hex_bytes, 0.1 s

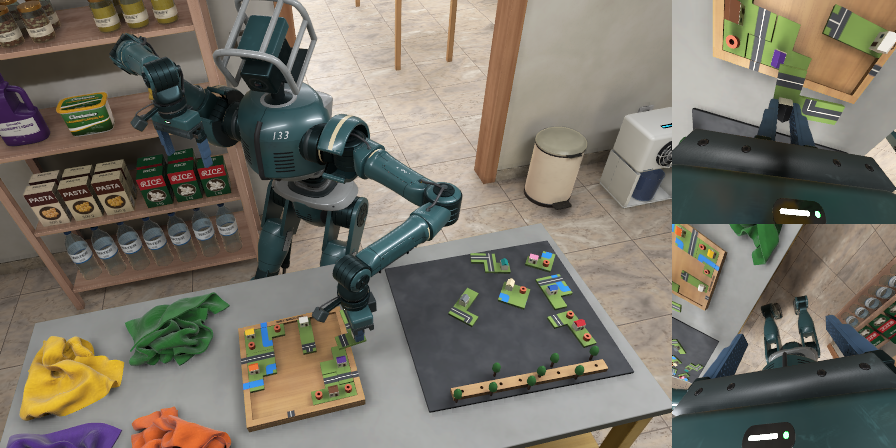R -406 685 987, 0 100 0, -87 0 49, 110. L -25 987 674, 1 100 0, -30 0 95, 17. Base. Camera 1090, -5 69 72, 100 8 0

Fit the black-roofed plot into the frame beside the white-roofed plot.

8008008008008008000008F782A80D7FF7F7857FFC800800800
